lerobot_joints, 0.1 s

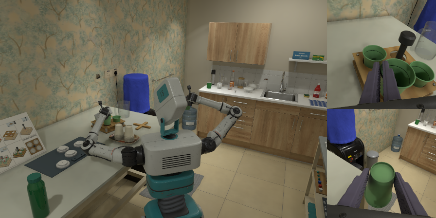R joints 142 58 -103 118 -114 85 72, 540 -305 1342, 88 -23 -41, -26 -97 0, 52. L joints 79 46 -52 81 -135 62 52, 749 344 1207, 89 2 -45, 18 -93 32, 6. Torso joints 396. Base. Camera -1095 410 1920, 90 -29 -34, -30 -95 2
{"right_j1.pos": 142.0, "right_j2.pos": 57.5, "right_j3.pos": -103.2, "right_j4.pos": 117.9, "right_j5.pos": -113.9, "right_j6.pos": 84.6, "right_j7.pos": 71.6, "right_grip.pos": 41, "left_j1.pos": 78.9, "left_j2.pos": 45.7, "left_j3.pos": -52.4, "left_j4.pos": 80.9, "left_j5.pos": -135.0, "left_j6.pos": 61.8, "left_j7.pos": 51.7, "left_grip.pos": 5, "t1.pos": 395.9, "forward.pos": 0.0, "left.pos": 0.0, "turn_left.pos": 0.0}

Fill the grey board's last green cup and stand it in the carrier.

{"right_j1.pos": 142.1, "right_j2.pos": 57.5, "right_j3.pos": -103.2, "right_j4.pos": 118.0, "right_j5.pos": -113.8, "right_j6.pos": 84.7, "right_j7.pos": 71.6, "right_grip.pos": 40, "left_j1.pos": 77.7, "left_j2.pos": 45.1, "left_j3.pos": -53.1, "left_j4.pos": 79.7, "left_j5.pos": -136.2, "left_j6.pos": 60.1, "left_j7.pos": 51.5, "left_grip.pos": 0, "t1.pos": 395.9, "forward.pos": 0.0, "left.pos": 0.0, "turn_left.pos": 0.0}
